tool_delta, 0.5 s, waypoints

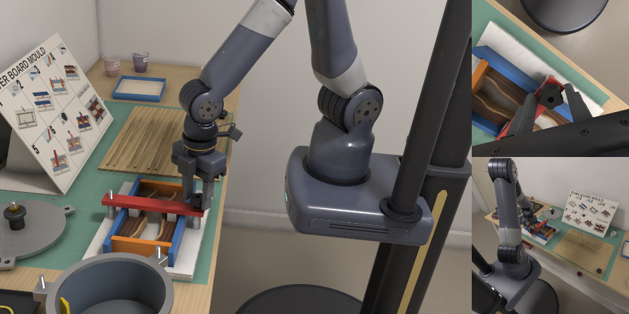R -36 602 852, 0 100 0, 77 0 -64, 43. Base. Camera 1501, 4 50 86, 100 -8 0

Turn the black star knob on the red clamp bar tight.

R500500501501500464500 B500500500
